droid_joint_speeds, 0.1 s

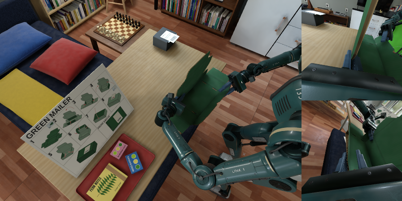R joints 2 60 -42 128 -101 18 -93, 334 -82 863, 38 85 -36, 68 1 74, 27. L joints 38 33 -46 75 -57 63 -88, 504 65 872, 1 -97 -26, -100 0 -3, 6. Torso joints 382. Base. Camera 322 618 1704, 30 -44 -85, -82 -57 0

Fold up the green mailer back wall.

[-0.28, -0.62, 0.32, 0.18, -1.40, 0.64, 1.03, 0.76, 0.00, 0.00, 0.00, 0.01, 0.00, 0.00, 0.01, 1.00, -0.002, 0.000, 0.000, 0.00]
